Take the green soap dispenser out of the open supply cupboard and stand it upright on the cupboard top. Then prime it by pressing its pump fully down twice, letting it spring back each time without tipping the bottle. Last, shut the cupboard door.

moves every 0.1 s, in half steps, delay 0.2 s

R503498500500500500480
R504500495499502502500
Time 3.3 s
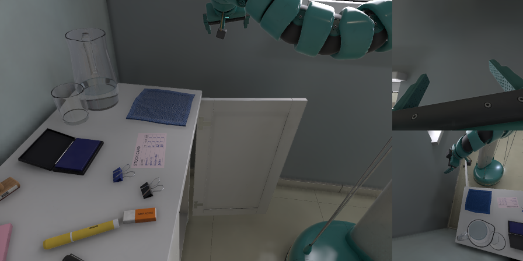C539 R527562471518566573402521506110e551533384

R503502490495504506500
R501506483491508511500
R500510477491510515500
R498514470487514520500
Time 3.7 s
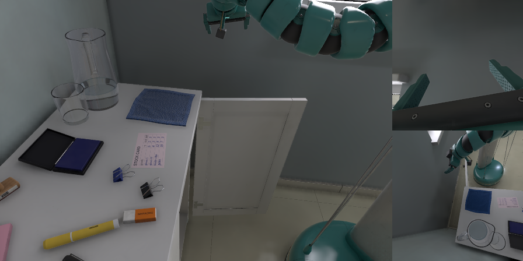C539 R527563470518568571402518508106e551533383

R498518463484518523500
R498518460480520525500
R497518458479522527500
R497518458481522528500
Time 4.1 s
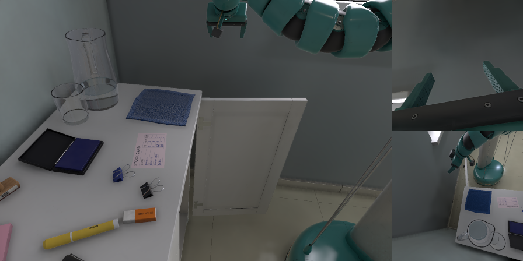C539 R526567463515577562402505517090e551531382

R496518459481520528500
R495518458479520527500
R495518458480520525500e507480488
R496518459482520527500e511484486
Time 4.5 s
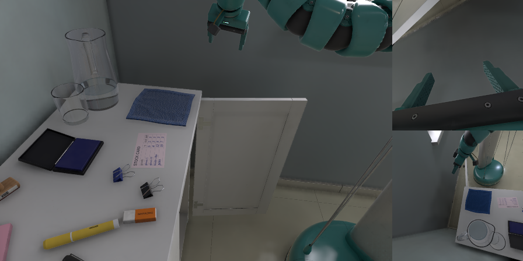C539 R525571454506587548406489532090e552528379

R497518458481520528500e515498491
R496516456479520527500e516506492
R495516458479520527500e518506493
R493514460481522528500e519508492
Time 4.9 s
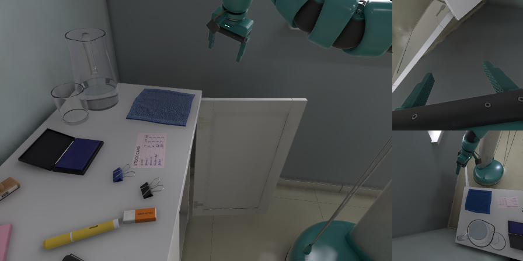C539 R524575445495593535415477548090e555525376

R492516458482520527500e521506486
R495516458480520525500e523510487
R496516459479520527500e527514488
R495514461481520528500e528516486
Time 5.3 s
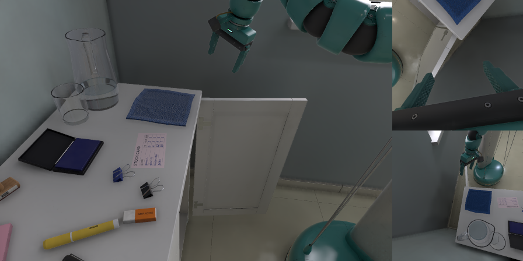C539 R522579437481595524429470564090e559526373

R493514460482520527500e532522484
R493514460482520527500e535526484
R493514460481520528500e535520481
R494512462481520528500e537520481
